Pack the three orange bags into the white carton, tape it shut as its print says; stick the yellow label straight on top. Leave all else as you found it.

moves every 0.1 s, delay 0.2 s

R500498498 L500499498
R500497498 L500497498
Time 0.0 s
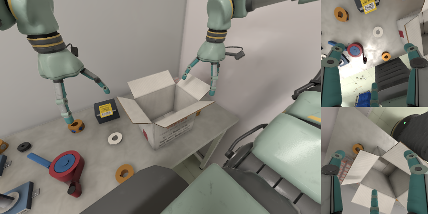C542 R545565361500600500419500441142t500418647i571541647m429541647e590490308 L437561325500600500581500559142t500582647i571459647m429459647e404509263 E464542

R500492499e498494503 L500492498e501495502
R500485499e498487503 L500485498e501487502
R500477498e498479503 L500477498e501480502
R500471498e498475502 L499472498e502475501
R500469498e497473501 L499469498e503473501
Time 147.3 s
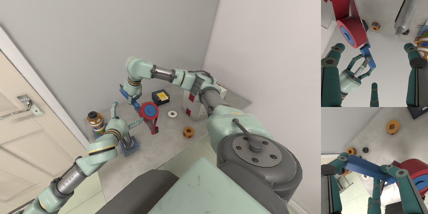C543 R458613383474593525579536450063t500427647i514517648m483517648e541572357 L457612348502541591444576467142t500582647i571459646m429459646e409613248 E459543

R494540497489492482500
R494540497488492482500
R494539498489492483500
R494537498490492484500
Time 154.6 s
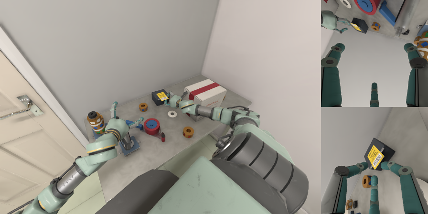C543 R517649426461541582518591463036t500474647i522513647m477513647e586601329 L457612349502541591444576467142t500582647i571459646m429459646e409613248 E459543

hold
hold
hold
hold
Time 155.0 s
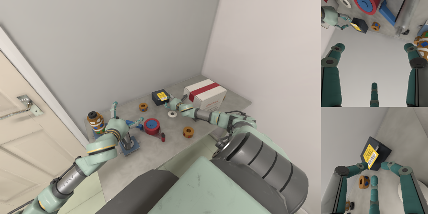C543 R517652426461541582518591463036t500474647i522513647m477513647e585602329 L457612349502540591444576467142t500582647i571459646m429459646e409613249 E459543

hold
R499497500
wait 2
R500498499
hold
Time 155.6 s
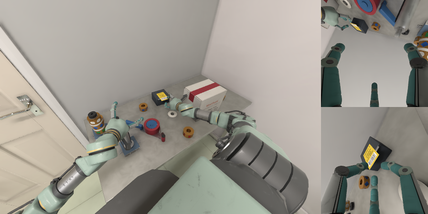C543 R517652426461541582518591463036t500474647i522513647m477513647e585602329 L457612349502541591444576467142t500582647i571459646m429459646e409613249 E459543

hold
R497502502
R495507506
R492511510501499501500
R490513512
R490509513
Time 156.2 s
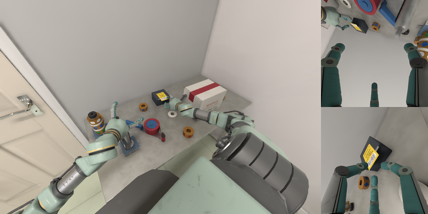C543 R516653427461541583518591463036t500474647i522513647m477513647e583603329 L457612349502540591444576467142t500582647i571459646m429459646e409613249 E459543

R491503513t500504500i496498500m504498500
R493498513t500505500m505497500
R494497511t500505500i496497500
R495496509t500505500i496497500m505497500
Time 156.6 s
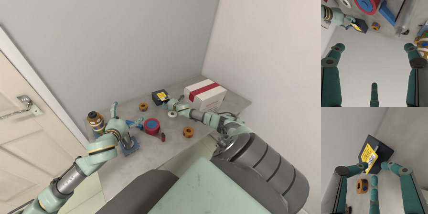C543 R513657433460540582517592464033t500476647i521512647m479512647e575607332 L457612349502541591444576467142t500582647i571459646m429459646e409613248 E459543

R496495506t500505500i496497500m505497500
R498495503t500505500i495498500m505497500
R499497500t500505500i495498500m505497500
Rt500505500i495498500m505497500
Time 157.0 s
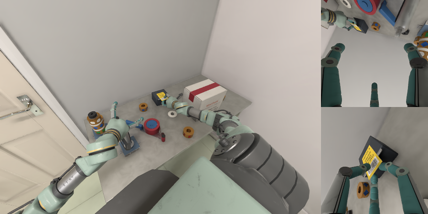C543 R511656437460540582517592464020t500482647i516509647m485509647e572606334 L457612349502541591444576467142t500582647i571459646m429459646e409613248 E459543

Rt500505500i495497500m505497500
Rt500505500i495497500m506497500
Rt500505500i495497500m506497499
Rt500505500i495497500m506497499
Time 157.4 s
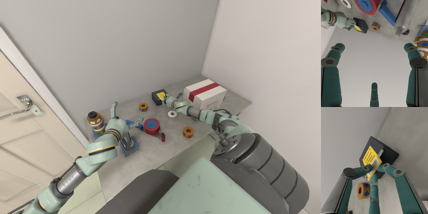C543 R511656437460540582517592464009t500488647i512507647m489506647e572606334 L457612349502541591444576467142t500582647i571459646m429459646e409613248 E459543

Rt500500499i495497500
R500498499t500505497i494496496m508495495
Rt500514492i483490488m518489487
Rt500523486i475485478m527485477
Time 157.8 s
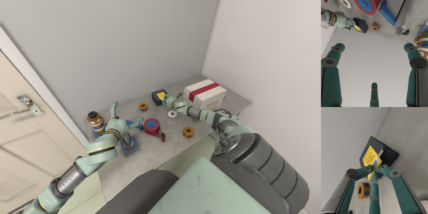C543 R511656437460540582517592464002t500490647i507505648m493504648e572606335 L457612349502540591444576467142t500582647i571459646m429459646e409613249 E459543

Rt500524485i474485477m528484476
Ri474485477m528484476
hold
hold
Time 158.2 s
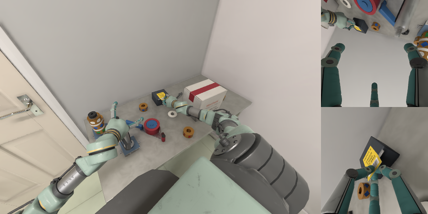C543 R511656437460540583517592464000t500492646i505503646m495503646e572606335 L457612349502541591444576467142t500582647i571459646m429459646e409613248 E459543

R500494499
R500489500499500499500
R499483501
R499480501
R499478502
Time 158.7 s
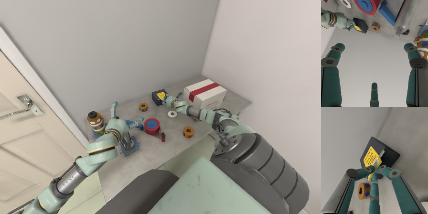C543 R510654438460540582518591464000t500493646i505503646m495503646e573603336 L457612349502541591444576467142t500582647i571459646m429459646e409613248 E459543

R498476501
R498474501
R499473499
R504467495
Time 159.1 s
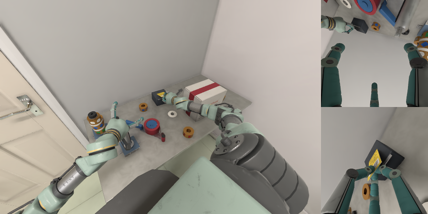C543 R510647439460541582518591463000t500493646i505503646m495503646e575597339 L457612349502541591444576467142t500582647i571459646m429459646e409613248 E459543

R509461490
R521454489500499500500
R532452489
R541452490500498500500
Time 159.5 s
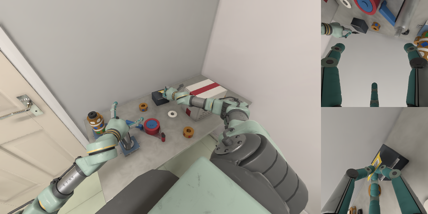C543 R512636437460541582518591463000t500493646i505503646m495503646e583587339 L457612348502541591444576467142t500582647i571459646m429459646e409613248 E459543

R545454490
R548456490
R550459490500499500500
R550464490500498500500
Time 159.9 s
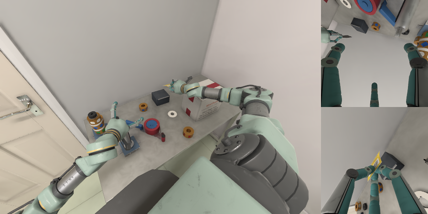C543 R526619434459541582518591464000t500493646i505503646m495503646e596569336 L457612349502540591444576467142t500582647i571459646m429459646e409613248 E459543

R548468490
R544476491500498500500
R539484491
R536490492
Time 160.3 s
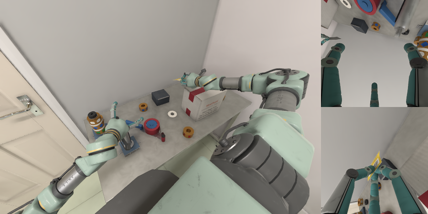C543 R543607432458541581519591464000t500493646i505503646m495503646e604550330 L457612349502540591444576467142t500582647i571459646m429459646e409613248 E459543

R533492493500499500500
R532494494
R530496494
R529497494
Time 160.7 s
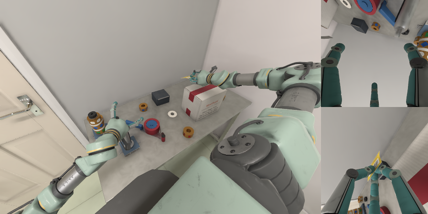C543 R556603429456541580519591464000t500493646i505503646m495503646e610548323 L457612349502541591444576467142t500582647i571459646m429459646e408613248 E459543

R528497494500499500500e510513486
R531496493
R540495491500498500500
R546495491
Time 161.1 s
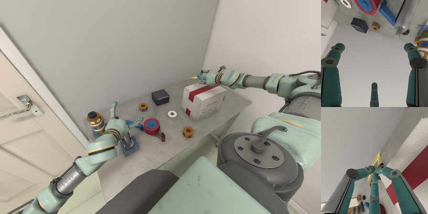C543 R567603428456541580520591464000t500493646i505503646m495503646e614553317 L456612349502541591444576467142t500582647i571459646m429459646e408613248 E459543

R541496492
R528496494
R514497496
hold
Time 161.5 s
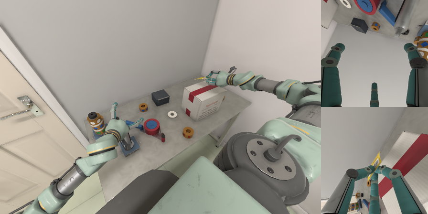C543 R582603425455541579520591464000t500493646i505503646m495503646e617558311 L456613349502541591444576467142t500582647i571459646m429459646e408613248 E459543

hold
hold
hold
R500501498498500498500
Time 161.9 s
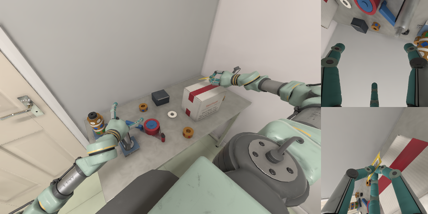C543 R584603425455541579520591464000t500493646i505503646m495503646e618558311 L456613349502541591444576467142t500582647i571459646m429459646e408613248 E459543

R499505498495500497500
R498511499490500494500
R498517499486500492500
R497521500484500491500
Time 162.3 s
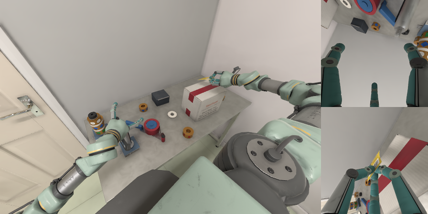C543 R584605425456545577523589461000t500493646i505503646m495503646e616555313 L456613349502540591444576467142t500582647i571459646m429459646e408613248 E459543

R497523499483500490500
R497523499483500490500
R498522499484500490500
R499517499487500492500
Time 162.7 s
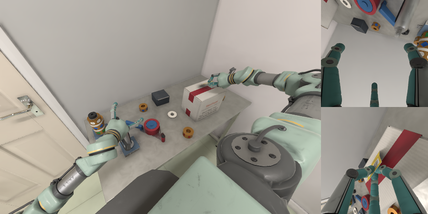C543 R584612425461562568531579447000t500493646i505503646m495503646e613550318 L456613349502541591444576467142t500582647i571459646m429459646e408613248 E459543

R500512499491500494500
R500505498495500497500
R500501498t500517490i480488485m522487484
Rt500506497i493496495m508495495
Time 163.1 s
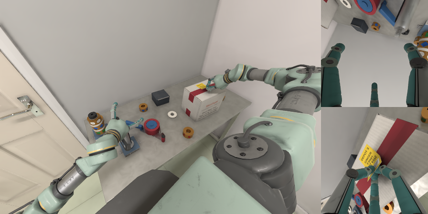C543 R583620425468577555539564434000t500493646i505503646m495503646e608550325 L456613349502541591444576467142t500582647i571459646m429459646e408613248 E459543

Rt500499500i501500500m499500500
Rt500498500i502501500m498501500
Rt500497500i502501500m497502500
Rt500496500i503502500m496502500
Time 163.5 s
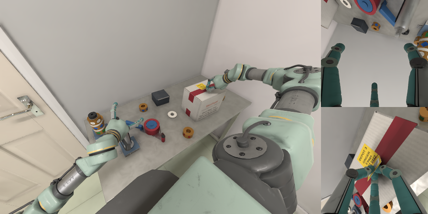C543 R583620424468578555539563433000t500491647i507504646m494504647e608551325 L456613349502540591444576467142t500582647i571459646m429459646e408613248 E459543

Rt500493500i505503500m492504500
Rt500496500i505502500m491505500
Rm490504501
Rm490504502
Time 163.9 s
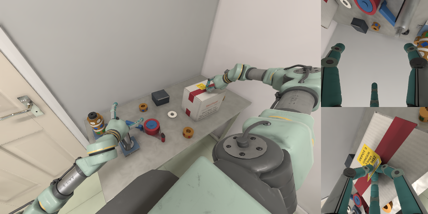C543 R583620425468578555539563433009t500485647i510507646m492506645e607551325 L456613349502541591444576467142t500582647i571459646m429459646e408613248 E459543

Rm490503503
Ri501501500
hold
Rm499500501
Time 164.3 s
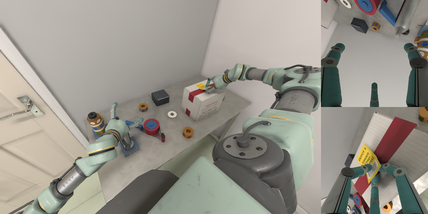C543 R583620424468578555539563433018t500484647i513507646m483510647e607550325 L456613349502540591444576467142t500582647i571459646m429459646e408613248 E459543

Rm500499500
Rm502498500
Rm503498500
Rm505498499
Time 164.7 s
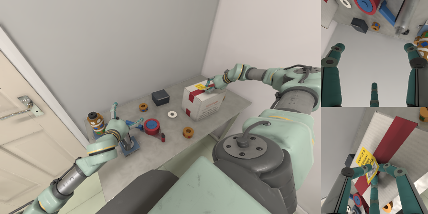C543 R583620425468578555539563433020t500484647i514508646m480510648e608551325 L456613349502541591444576467142t500582647i571459646m429459646e408613248 E459543

Rm505498499
Rm506498499
Rm506499498
Rm507499498
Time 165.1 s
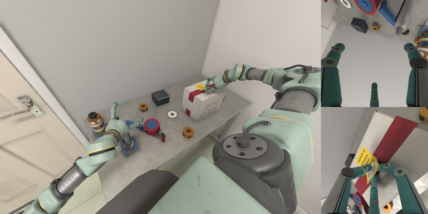C543 R583620425468578555539563433018t500484647i514508646m482508648e608551326 L457613349502540591444576467142t500582647i571459646m429459646e409613248 E459543

R501499499m507499498
R501500498m503500499
R501500495m499500500
R502499492
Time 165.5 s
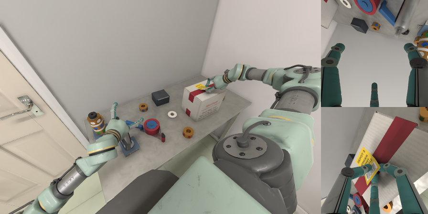C543 R584621425468578555539563433014t500484647i514508646m488508646e608551326 L456613349502541591444576467142t500582647i571459646m429459646e408613248 E459543

R504498490
R504497489
R505497489
R505497489
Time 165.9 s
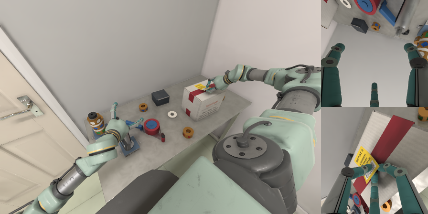C543 R585621422468578555539563433015t500485647i514508646m487508646e609549324 L456613349502541591444576467142t500582647i571459646m429459646e408613248 E459543

R505498489
R504498490
R502498493
hold
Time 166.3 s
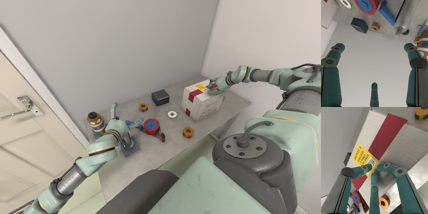C543 R587621419468578555539563433015t500485647i514508646m487508646e611547321 L456613349502541591444576467142t500582647i571459646m429459646e408613248 E459543

hold
hold
R499490501
R496484505499501499500
R488483517498501499500
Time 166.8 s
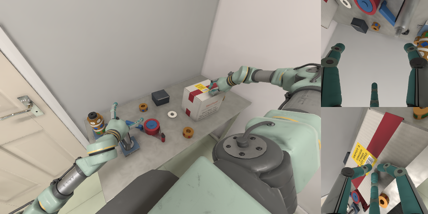C543 R587621418468578555539563433015t500485647i514508646m487508646e611547321 L456613349502541591444576467142t500582647i571459646m429459646e408613248 E459543

R477489530496500498500
R468495542496500497500
R466499546495500497500
R471502539496501498500
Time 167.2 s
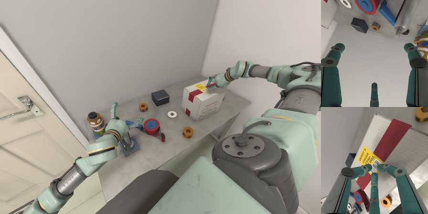C543 R582616426470580552540560431015t500485647i514508646m487508646e604552329 L456613349502540591444576467142t500582647i571459646m429459646e408613249 E459543

R479505527497501498500
R488509514
R494511505
R499510498
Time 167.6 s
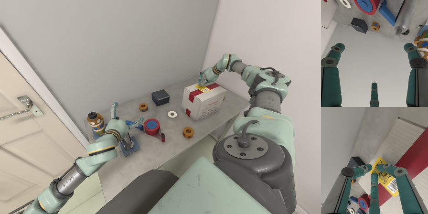C543 R573618438472583548541556428015t500485647i514508646m487508646e593561339 L457613348502541591444576467142t500582647i571459646m429459646e409613247 E459543

R502507493
R505503490
R506500487i500501501
R508499483m499503501
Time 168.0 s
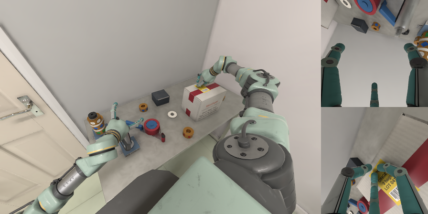C543 R572621440473583548541556428015t500485647i513507646m487507646e590563341 L457613348502540591444576467142t500582647i571459646m429459646e409613248 E459543

R510499480i501503502
R511499478m499504502
R511499478i502504502
R511500478t500499500m498504501
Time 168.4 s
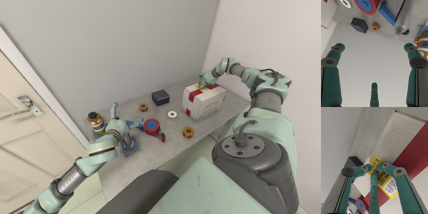C543 R575622435473583549541556428013t500485646i513506646m487506646e598559335 L457613349502541591444576467142t500582647i571459646m429459646e409613248 E459543

R511500478i502504501m498504501
R511500478
R511498479t500496500i506507501m495506501
R510489481t500488500i514511500m486511501
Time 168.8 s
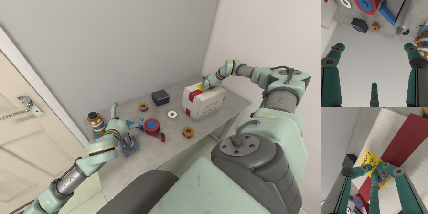C543 R579621428473583549541556428015t500484647i513507647m486507646e604553330 L457613349502540591444576467142t500582647i571459646m429459646e409613248 E459543

R509477482t500484500i520515500m480514500
R511462479i516510499m484510499
R514452474i506502500m494502500
R516448469i499497500m501498500
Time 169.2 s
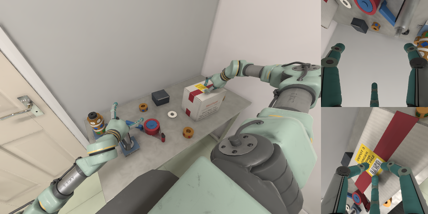C543 R582617422473583548541556428047t500471647i527518647m473518647e608546324 L457613349502541591444576467142t500582647i571459646m429459646e408613248 E459543

R516449469m503497500
R513458474
R510469481
R505483489
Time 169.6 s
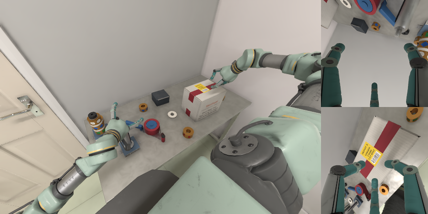C543 R588599412473583549541556428052t500467647i530517647m471518647e613534314 L456613349502540591444576467142t500582647i571459646m429459646e408613248 E459543

Rm500499500
hold
hold
hold
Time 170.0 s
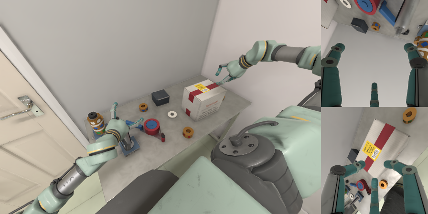C543 R590594409473583548541555428051t500467647i529517647m471517646e614531311 L456613349502541591444576467142t500582647i571459646m429459646e408613248 E459543

hold
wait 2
R500499498
hold
hold
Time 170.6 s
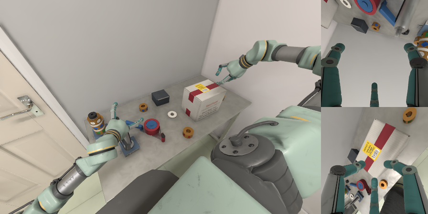C543 R590594409473583548541555428051t500467647i529517647m471517646e614531311 L456613349502541591444576467142t500582647i571459646m429459646e408613248 E459543

hold
hold
hold
hold
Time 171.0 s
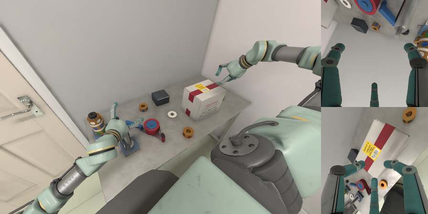C543 R590594409473583548541556428051t500467647i529517647m471517646e614531311 L456613349502541591444576467142t500582647i571459646m429459646e408613248 E459543

hold
hold
hold
hold
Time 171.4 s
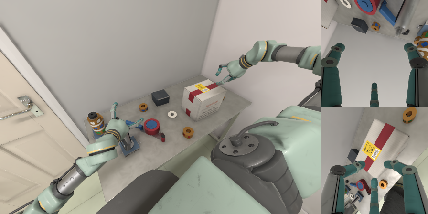C543 R590594409473583548541556428051t500467647i529517647m471517646e614531311 L456613349502541591444576467142t500582647i571459646m429459646e408613248 E459543

done
